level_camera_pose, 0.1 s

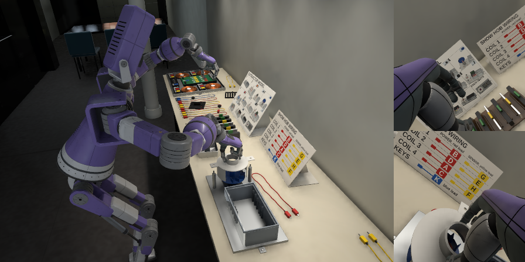R 111 722 1015, 1 100 0, 98 -1 20, 33, tips 13 14 124, 15 80 126, 7 45 63, -10 43 56. L 38 515 1518, -1 100 0, -100 -1 -4, 38, tips 15 -20 124, 24 -74 125, 6 -73 125, -10 -40 66. Base. Camera 883, -3 49 87, 100 6 0
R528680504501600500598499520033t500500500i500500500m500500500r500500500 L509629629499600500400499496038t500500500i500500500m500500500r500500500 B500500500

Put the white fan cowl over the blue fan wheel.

R527686504501600500598499520018t501518497i501482498 L509629630
